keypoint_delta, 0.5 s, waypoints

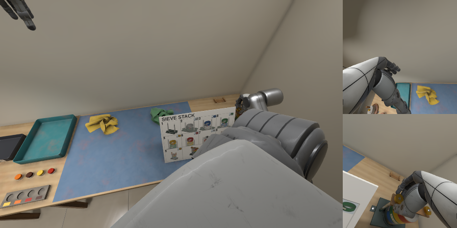R 420 600 509, 1 100 -1, 4 1 100, 27, tips 15 29 134, 25 72 135, 7 73 135, -12 68 132. L -395 112 427, 0 100 0, 69 0 -73, 104, tips 9 10 133, 25 -112 135, 6 -113 135, -11 -113 131. Base. Head -43 52. Camera 783, 0 78 62, 100 0 0

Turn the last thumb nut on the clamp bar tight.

R500499500537501530462500472t501503500i500497500m500496500r500499500 L499501502 B500500500
